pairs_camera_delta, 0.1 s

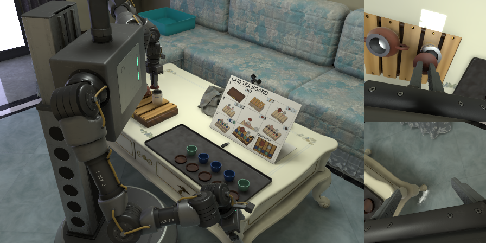R 203 374 1187, 49 71 51, -8 62 -78, 110. L -155 -211 1946, 0 84 54, 67 40 -63, 14. Base. Camera 1505, 0 -84 -54

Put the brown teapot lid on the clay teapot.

R: position x=+0 y=+0 z=+0 | L: position x=-38 y=-26 z=+39 rotation rx=+0.3 ry=+0.0 rz=+0.0 grip=-3 | base forward=+0 left=+0 turn_left=+0.0
